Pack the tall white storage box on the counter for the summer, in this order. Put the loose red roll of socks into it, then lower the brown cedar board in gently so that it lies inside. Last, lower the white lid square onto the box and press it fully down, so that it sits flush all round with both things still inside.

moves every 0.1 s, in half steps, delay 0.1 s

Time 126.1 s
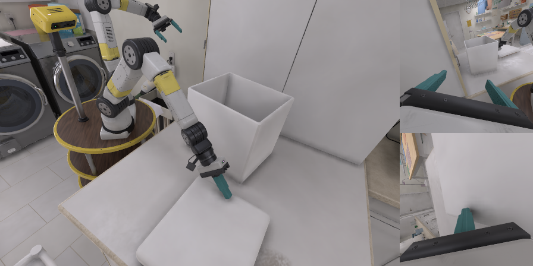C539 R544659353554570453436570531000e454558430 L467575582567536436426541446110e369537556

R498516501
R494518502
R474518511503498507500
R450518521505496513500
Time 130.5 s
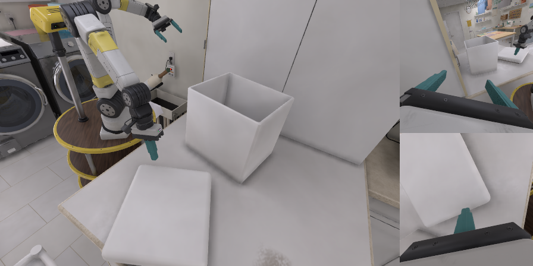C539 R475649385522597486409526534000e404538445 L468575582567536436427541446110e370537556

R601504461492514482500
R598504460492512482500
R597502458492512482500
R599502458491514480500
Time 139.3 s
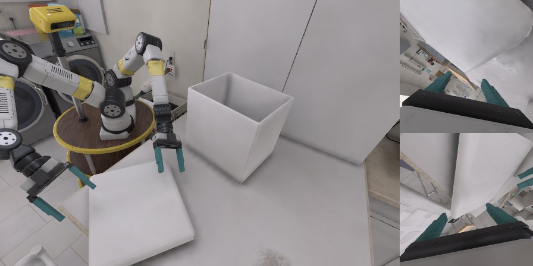C539 R419647333575558469560460569110e335572427 L488649371526542413579542544085e446570498

hold
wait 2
L497498503
R497498503 L495496504
hold
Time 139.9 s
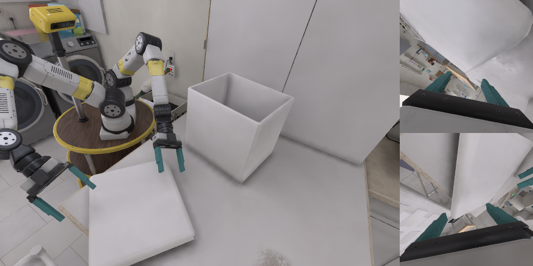C539 R419647333575558469560460569110e335572428 L488649371526542413579542544085e445569498

hold
hold
R511518500 L504518490
R525536498 L508540477
R532542497 L508550473
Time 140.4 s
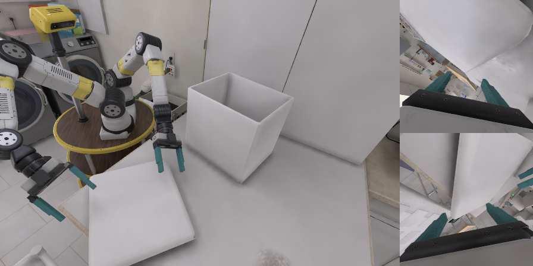C539 R421650333575558469560460569110e335574425 L489652369526542413579542544085e447573495

R530540498 L502544475
R530540500 L489532479
R531536502500502500500 L480518484
R528526505 L484508494
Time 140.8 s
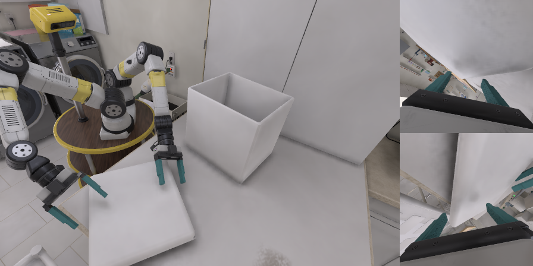C539 R430661332575558469560459569110e335579418 L488661363525542413579542544085e447579489

R524516509
R517506510 L493498499
R513500510 L487496495
R514498512 L482496493
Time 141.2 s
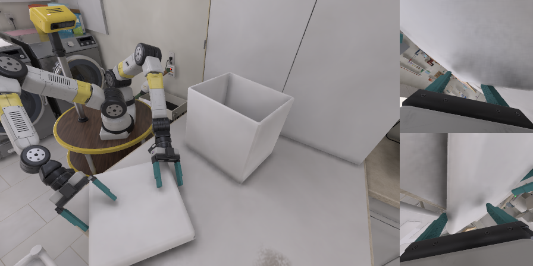C539 R434663333575558468560460569110e336580416 L486662363526542413579542544085e445578487

R517498514 L479498492
R521498519 L473498488
R525496522 L469498483499504503500
R525490522 L467492484
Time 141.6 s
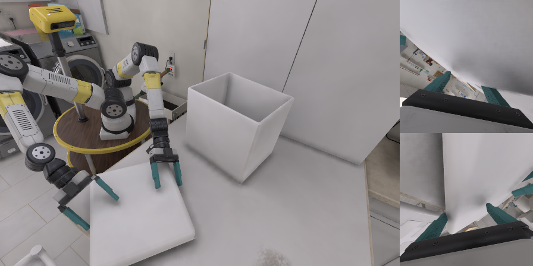C539 R435663334573559465563462568110e337578417 L486662362528543414579540546089e442577485

R524482520 L467484484
R523464518 L466464482
R523452518e513482505 L466450482495508504505
R523464518 L465460484
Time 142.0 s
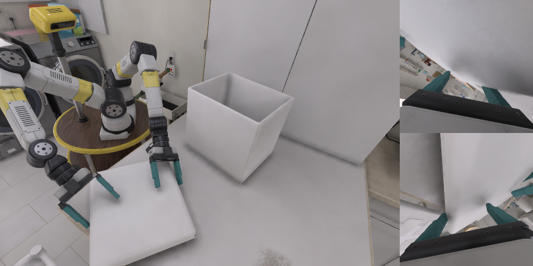C539 R435657334572560465564463567110e340573420 L486656362529544415579539547090e441574487

hold
hold
L466494482
hold
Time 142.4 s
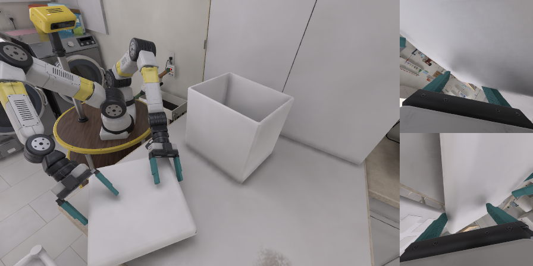C539 R435656334572560464564463567110e341572420 L486655362529543415579539547091e440573487

hold
R525476522 L462476482494506507500
R528456525505490491500 L457456481
R527438528505486491500 L453436487495504504500
R523428529505484491500 L449426492494504507490
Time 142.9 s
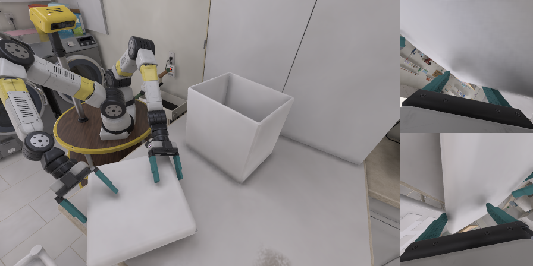C539 R435649334572560465564463568110e343567424 L486647363531543415578539549092e436568489

R522422532505484491500 L447420494494504507500
R525420533505482491500 L448418496494502507500
R525420533505482491500 L446418495494502507496
R522420532504482490500 L443418494492504508500
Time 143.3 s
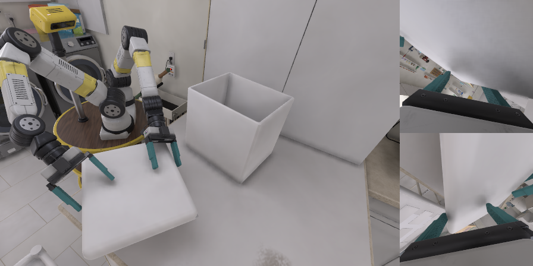C539 R434634336573561468561464570110e347559432 L484633367535544417576539552089e427558494

R523420534504480490500 L446420495492504506500
R523420534507480491500e509492505 L446420495493502505500
R523420534507480491500e510492504 L446418495494502507500
R522420532505482491500 L447418494492502508500
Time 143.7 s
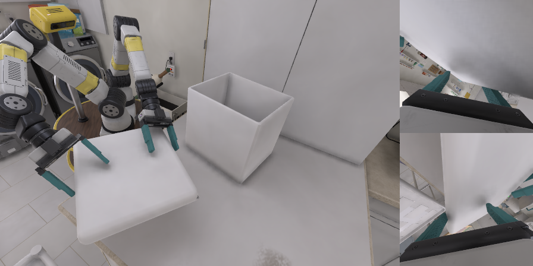C539 R433618338574561472558463573110e351554438 L481617371539544419574538556092e417551500

R523420534505482491500 L447418494492502506500
R521420534507480491500 L447418494493502505500
R521422534506480489500 L447418494493502505500
R523422534504482490500 L447418494492502506500
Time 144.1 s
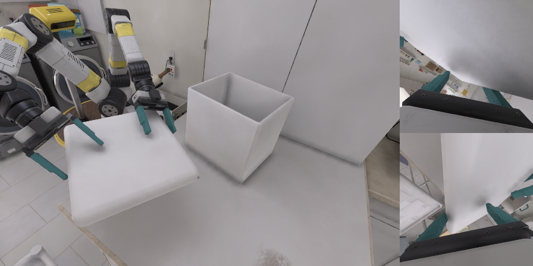C539 R432599341576560476553463576110e354551441 L478598376543544421570538560092e408545505

R521420534505482491500 L447418492492502506500
R521420534505480491500 L447418494492502506500
R526420537507480491500 L452418494492504506500
R533422540507480491500 L458420498492502506500
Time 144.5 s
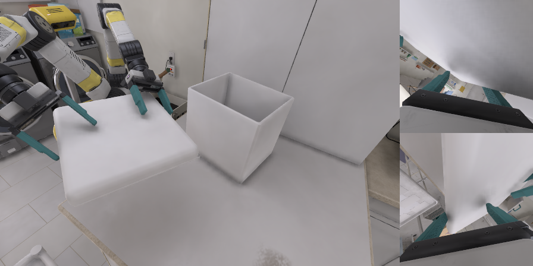C539 R431585342577560479550463579110e357550442 L476584380547544423567538563092e401542509

R545428548505480491500 L468424507492502506500
R554436555505480491500e519494490 L480432513492502506500
R569450564508480492500 L497448519492504506500
R581464568508480492500 L509464522489504505500
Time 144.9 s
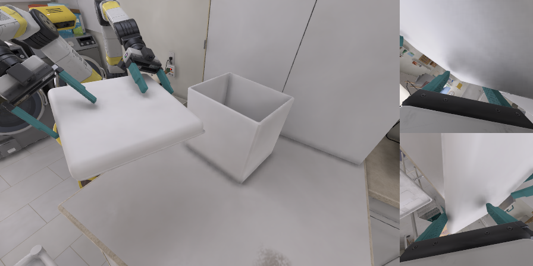C539 R436571348578560483546463581110e362547443 L478570388551544426564538567093e399540515

R586480570 L518478523489504505500
R587490572507484491500 L520488522
R588494573507482491500 L522490521492506506500
R588494573 L521492519492504506500
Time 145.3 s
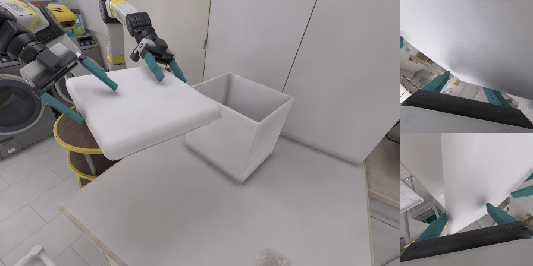C539 R449568357579560486543463583110e364545447 L490567398554543428562538569092e403539521

R587496572508484492500 L523492518
R588496573508484494500 L523494518492506506500
R586496574508484494500 L525494518492506506500
R583496573508484492500 L522494517492506506500
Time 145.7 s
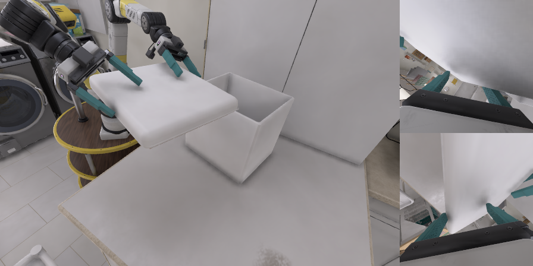C539 R464568366579560488540464584110e367543450 L503567409556544430559538571093e409540525

R584496575508484492500 L525494518492506506500
R584496575508484492500 L525494518492506506500
R584496575508484492500 L527494517492504506500
R584496575508484492500 L526494515
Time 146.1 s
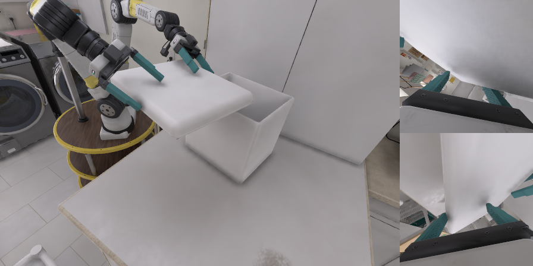C539 R478568376579560491538464585110e370542450 L516567420558544431557538572092e414541529

R582496576508484494500 L526494515491506504500
R583498578510484493500 L526494515489506505500
R582498576 L528492514490506507500
R581496578508486494500 L528494514492506506500
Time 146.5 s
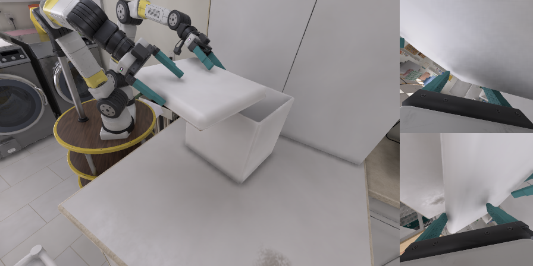C539 R492568385580560494535463586110e375540450 L528567430560543433555538574092e420542532

R581494578508484494500 L530494513491506504500
R581494578508484492500 L530494513491506504500
R581496578508486492500 L529494512492506506500
R579498579508486494500 L529496512492506506500
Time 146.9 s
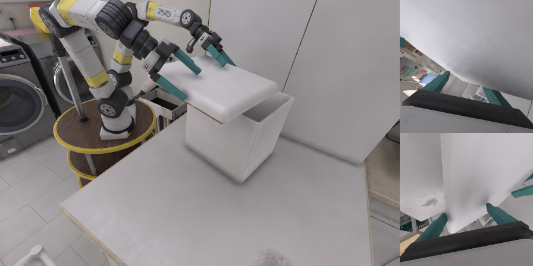C539 R506568395580560496532464587110e382539449 L541567441562543434553538575092e427545535

R579500579508486494500 L531498511
R578500580 L533498510489508505500
R577500583510486493500 L533498512
R576500581 L533498510492508506500
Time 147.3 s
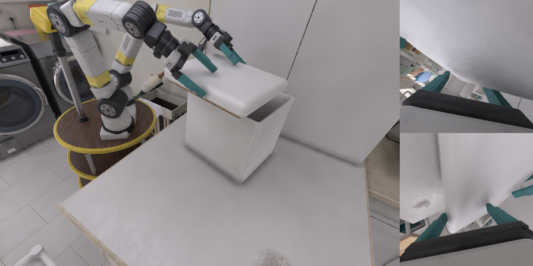C539 R520569404580560497531464588110e390538449 L554568451563543435552538576092e435549537

R576502581 L532500508492508506500
R573504580 L531504506
R565504576 L525504502
R557504571 L518504497
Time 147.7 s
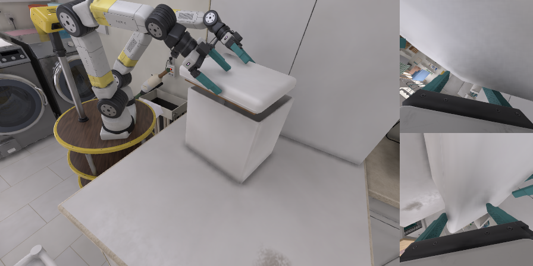C539 R534571413580560498530463588110e398537448 L567569461563544436551538577092e444555539

R544508562 L505508487
R531510552 L494512476
R521506545 L482506468
L477500466
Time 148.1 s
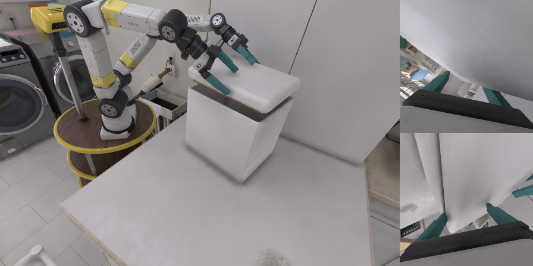C539 R540574418580560498530463588110e402537448 L573572465563544436551538577092e448558540

hold
hold
hold
hold
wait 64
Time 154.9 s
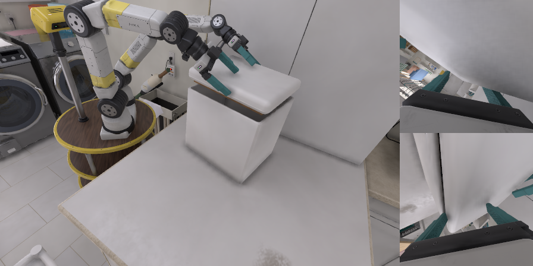C539 R540574418580560498530463588110e402537448 L573573466564544436551538577092e448558540

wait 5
R509502535508492492500 L474502459
R508510534 L472512455489512505500
R508514534508492494500 L473516457
R509516537 L474516459492512506500
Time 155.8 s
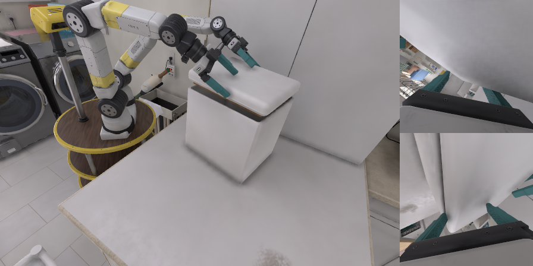C539 R539577417580560497530464588110e401537448 L573576465563543435552538576092e448558541

R511516537 L475516461
R511516537 L473516462
R512516538 L474516463
R512512538 L474512463
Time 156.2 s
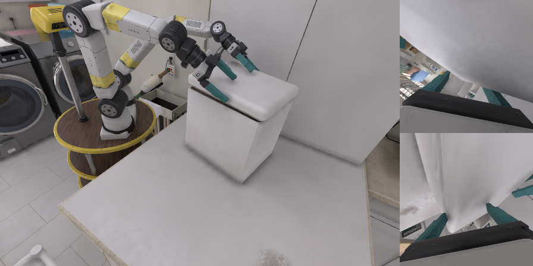C539 R539581417580560497530464588110e401537448 L573580465563543435553538576092e448559542

R511506537 L473508462
hold
R511498537
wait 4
R504498524 L486500478
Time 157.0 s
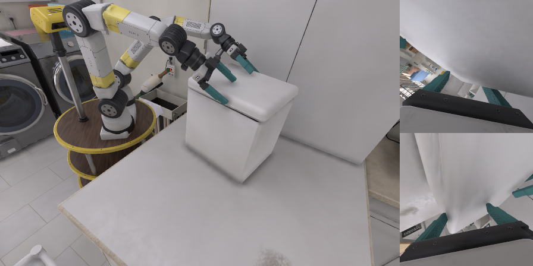C539 R539583417580560497530464588110e401537448 L573581465563543435553537576092e448558543

R495498513 L495500493491510508500
R490498502 L504500505495508509500
R486498493 L513502514500506511500
R488502492 L513504514505502511500
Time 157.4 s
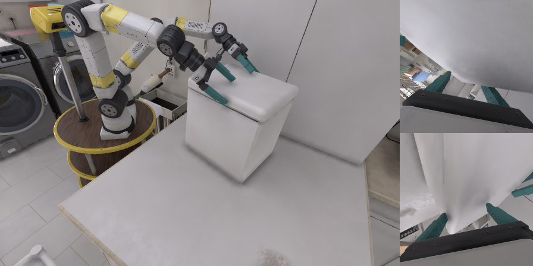C539 R538583417581559501527461588110e400537447 L574581465559545433554541574085e453563542

R493506499 L503506507507500510500
R496510502502500499500 L498508501507500510500
R496512502 L498512501506500508500
R496516502 L498516501504500505500
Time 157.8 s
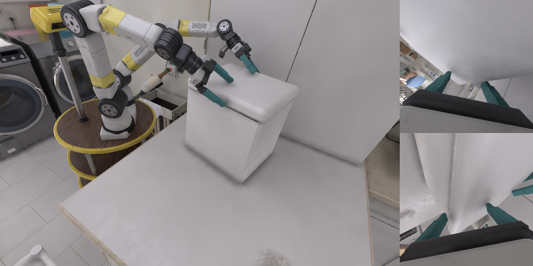C539 R537584416582557503526459587110e399537447 L576583467554553435551541576086e457567537

R496522502 L496522502
R498522501 L499524503
hold
hold
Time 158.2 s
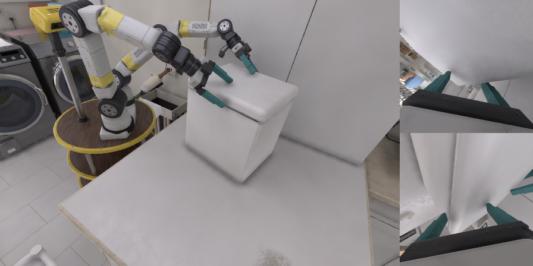C539 R537585416583556504525456586110e399537447 L575583467554552434550543575087e457567538

hold
R494488496 L501490502
R486456493 L496456502
R464426496 L478418505
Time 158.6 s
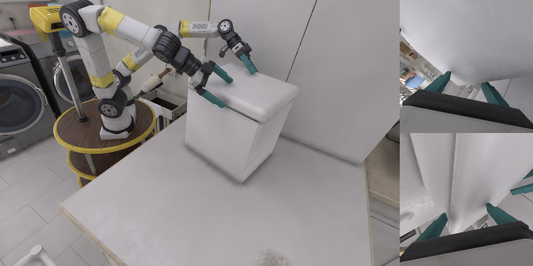C539 R537583416582557504526457587110e399537447 L576582467553554435550543575085e458569535

R435418501 L457404516
R415430510 L440410523
R404450515 L437430525
R403462517 L442448523
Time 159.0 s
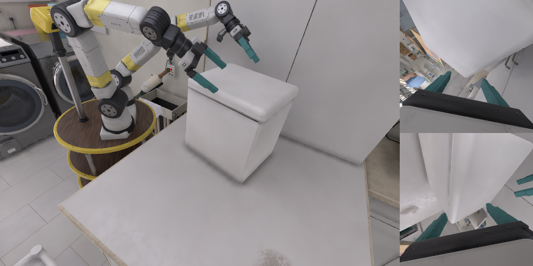C539 R519566417582558503526459587110e383538450 L565561470554554436550541576085e451561536

R411466516 L455462517
R428472514 L474478511
R444478511
R468488507
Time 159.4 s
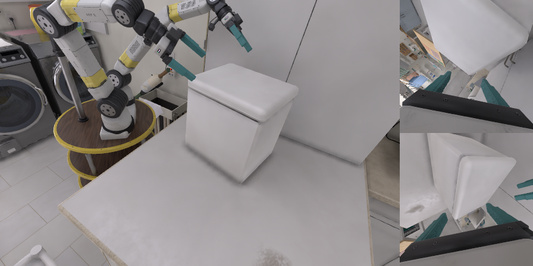C539 R504561419582558502526459588110e370542453 L559556473554554436550541576085e446557538

hold
hold
hold
hold
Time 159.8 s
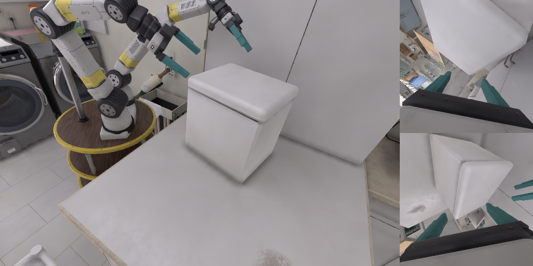C539 R502560419581558503526459588110e369542454 L560556473554554436550541576085e446557538

hold
R494498502 L494498502
hold
hold
L496498502
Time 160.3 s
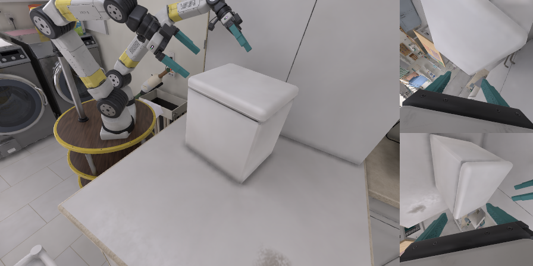C539 R502560420581558503526459588110e369542454 L559556473554554436550541576085e446557539

hold
hold
hold
hold
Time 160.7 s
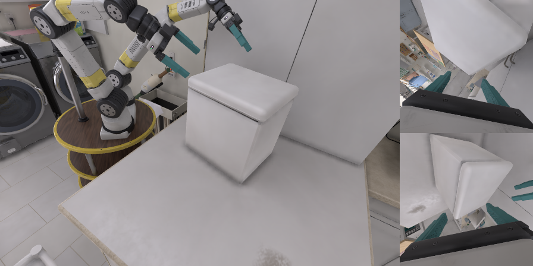C539 R502560420581558503526459588110e369542454 L559556473554554436550541576085e446557539

hold
L496498502
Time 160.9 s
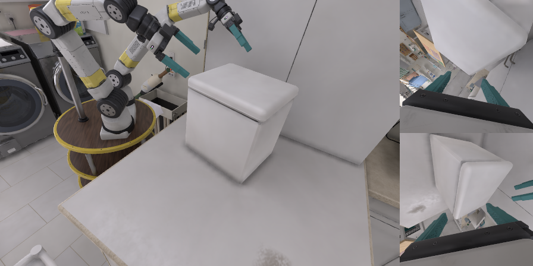C539 R502560420581558503526459588110e369542454 L559556473554554436550541576085e446557539

done
